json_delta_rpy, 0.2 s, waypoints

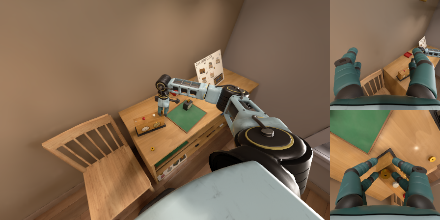R 508 -293 131, 0 0 -100, -71 70 0, 30, tips 19 -23 131, 19 23 131, -19 23 131, -19 -23 131. L 436 197 561, 78 -60 -14, -61 -79 -1, 112, tips 19 66 131, 19 -66 131, -19 -66 131, -19 66 131. Base. Head -33 48. Camera 119 -43 673, 55 -37 -75, -55 -83 0

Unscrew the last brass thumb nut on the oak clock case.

{"right": {"position": {"x": -5.4, "y": 18.1, "z": -0.2}, "rotation": {"roll": 0.0, "pitch": 0.2, "yaw": -59.1}, "grip": 0.26, "thumb": {"thumb_x": 0.0, "thumb_y": 0.5, "thumb_z": -0.3}, "index": {"index_x": 0.0, "index_y": 0.1, "index_z": -0.1}, "middle": {"middle_x": 0.0, "middle_y": 0.3, "middle_z": -0.1}, "ring": {"ring_x": 0.0, "ring_y": -0.7, "ring_z": -0.9}}, "left": {"position": {"x": -0.1, "y": 0.1, "z": 0.1}, "rotation": {"roll": 0.0, "pitch": -0.1, "yaw": 0.1}}, "base": {"forward": 0.6, "left": 0.6, "turn_left": 0.0}, "head": {"pan": 0.2, "tilt": -0.2}}
